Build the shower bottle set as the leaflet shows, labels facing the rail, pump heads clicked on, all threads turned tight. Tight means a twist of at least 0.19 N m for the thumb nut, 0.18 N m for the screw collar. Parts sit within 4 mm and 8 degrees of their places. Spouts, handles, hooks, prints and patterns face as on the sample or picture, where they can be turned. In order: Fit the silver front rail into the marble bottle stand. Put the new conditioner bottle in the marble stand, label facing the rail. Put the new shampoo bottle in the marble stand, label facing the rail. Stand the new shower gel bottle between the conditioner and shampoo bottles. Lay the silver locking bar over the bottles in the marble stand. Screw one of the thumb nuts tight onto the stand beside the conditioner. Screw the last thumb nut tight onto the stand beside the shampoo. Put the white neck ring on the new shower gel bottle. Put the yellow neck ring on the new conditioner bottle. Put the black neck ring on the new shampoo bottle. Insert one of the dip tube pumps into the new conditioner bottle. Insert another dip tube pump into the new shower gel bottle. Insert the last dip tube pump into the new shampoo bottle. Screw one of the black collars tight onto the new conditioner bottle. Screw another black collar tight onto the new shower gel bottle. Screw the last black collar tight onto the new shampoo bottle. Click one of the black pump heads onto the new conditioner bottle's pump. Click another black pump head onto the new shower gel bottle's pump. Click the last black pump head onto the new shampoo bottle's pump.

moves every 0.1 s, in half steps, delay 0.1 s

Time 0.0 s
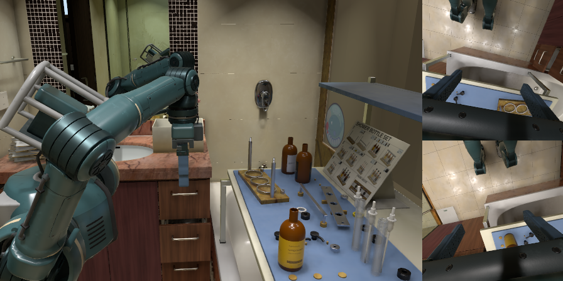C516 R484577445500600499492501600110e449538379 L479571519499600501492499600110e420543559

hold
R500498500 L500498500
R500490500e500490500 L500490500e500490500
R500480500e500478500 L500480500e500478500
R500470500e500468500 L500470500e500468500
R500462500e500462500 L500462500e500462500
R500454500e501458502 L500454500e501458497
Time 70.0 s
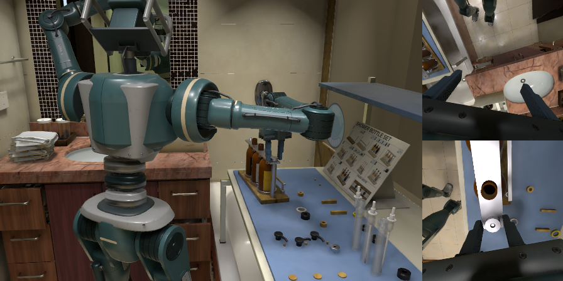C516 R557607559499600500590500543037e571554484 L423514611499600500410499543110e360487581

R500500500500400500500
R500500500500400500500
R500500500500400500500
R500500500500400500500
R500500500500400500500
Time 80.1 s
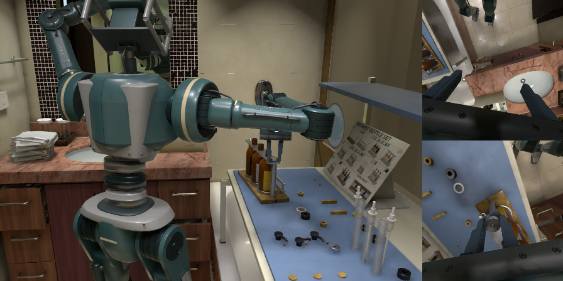C516 R557608558499600500402499518027e571553484 L423514611499600500410499543110e360487581

R498502501500604500500
R498502501500602500500
R498502501500604500500
R498502501500604500500
R498502501500604500500
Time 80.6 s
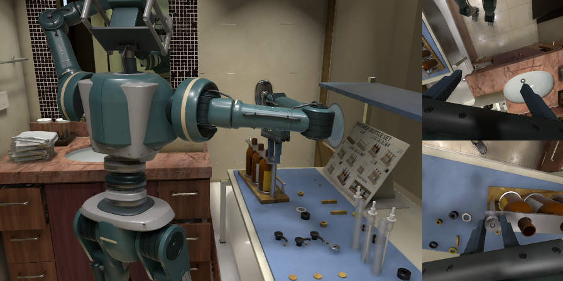C516 R557608558500600500460500592027e571553484 L423514611499600500410499543110e360487581

R498502501500604500500
R498502501500604500500
R498502501500604500500e501496502
R498502501500604500500
R498504501500604500500
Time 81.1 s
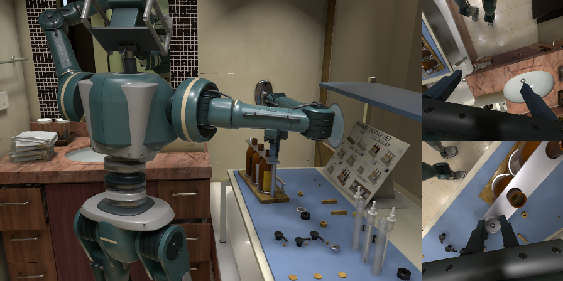C516 R557608558500600500555500584027e571553484 L423514611499600500410499543110e360487581

R501504502500604500500
R501502502500604500500
R501502502500604500500
R501502502500604500500
R500502500500604500500
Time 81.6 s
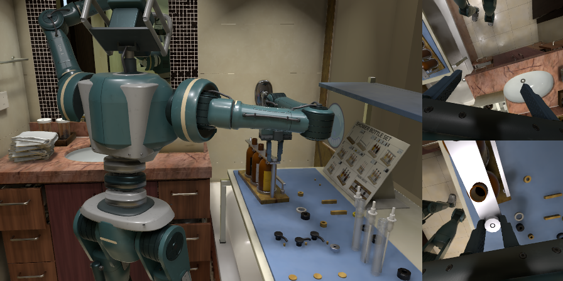C516 R557608558500600500600500500027e571554484 L423514611499600500410499543110e360487581

R500502500500590500500
R501502502500566500500e501492502
R501502502500540500500
R501502502500516500500
R501502502500504500500
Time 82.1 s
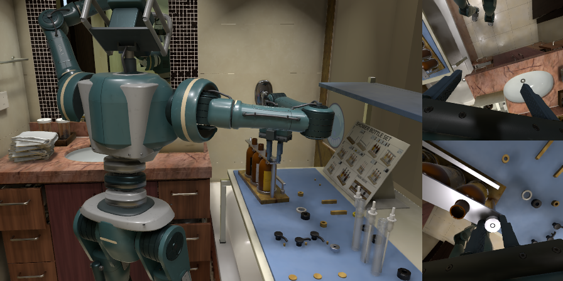C516 R557608558499600499581500441027e571553484 L423514611499600500410499543110e360487581

hold
hold
R501502502500542500500
R501502502500584500500
R501502502500598500500
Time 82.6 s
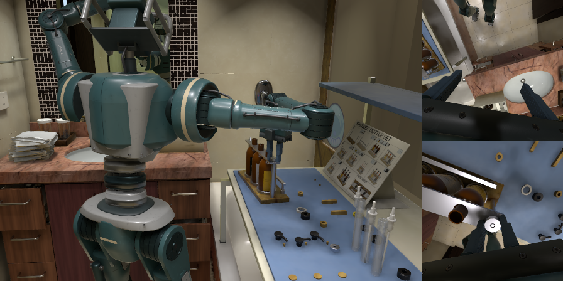C516 R557608558499600499565500424027e571553484 L423514611499600500410499543110e360487581

R501502502500600500500
R503502501500600500500
R503502501499598498500
R500502500499578498500
R500502500500554500500
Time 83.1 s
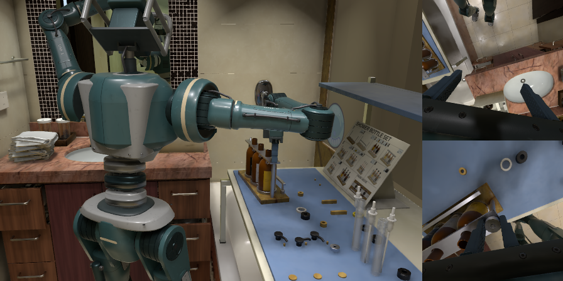C516 R557608558500600499481499402027e571554484 L423514611499600500410499543110e360487581

R501502502500530500500
hold
hold
R503502501500536500500
R502502499500570500500
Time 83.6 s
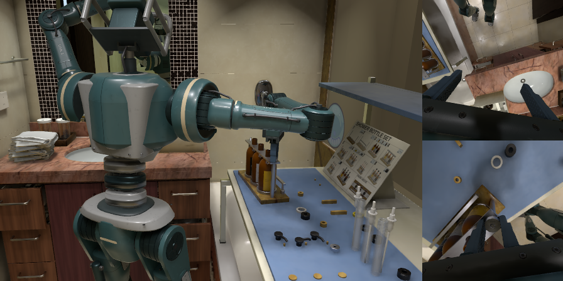C516 R557608558500600499462499408027e571554484 L423514611499600500410499543110e360487581

R500502500500582500500
R500502500500580500500
R500502500500562500500
R502500499500542500500
R502500499500524500500
